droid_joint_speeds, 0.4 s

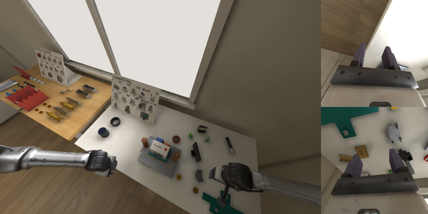R joints 83 62 -124 132 -122 64 -85, 316 -277 124, 0 0 -100, 27 96 0, 70. L joints 74 67 -123 133 49 -62 -12, 281 299 89, 0 0 -100, 100 -1 0, 44. Torso joints 458. Base. Camera 233 12 779, 59 9 -80, 16 -99 0

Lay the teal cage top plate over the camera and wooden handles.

[-0.55, 0.48, 0.04, -0.02, -0.53, -0.24, -0.23, 0.26, 0.01, 0.00, 0.00, 0.00, 0.01, 0.00, 0.00, 0.53, -0.001, 0.000, 0.000, 0.000]
